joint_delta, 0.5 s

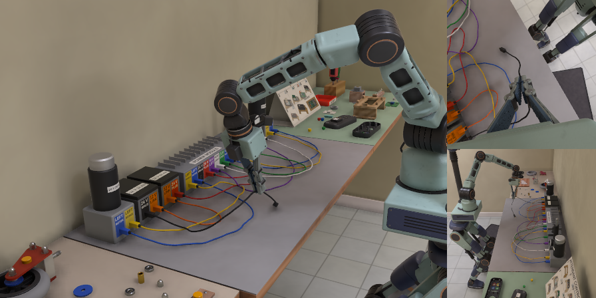R joints -74 42 -53 94 16 73 122, 415 220 141, -8 -36 -93, -97 23 0, 2. Torso joints 307. Base. Camera -121 1290 661, 49 -81 -33, -86 -50 -3

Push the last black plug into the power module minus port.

R480555554525527410494498 B500500500
